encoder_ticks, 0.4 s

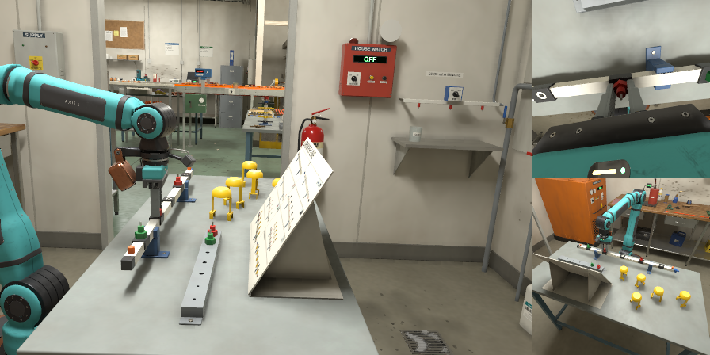R joints 1 -22 123 0 79 163, 427 -7 89, 0 0 -100, 27 -96 0, 22. Camera 865 -1007 446, -16 96 -24, 98 17 4
2060,1795,3443,2050,2952,3905,22

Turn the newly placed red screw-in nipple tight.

2059,1797,3441,2050,2954,3912,32
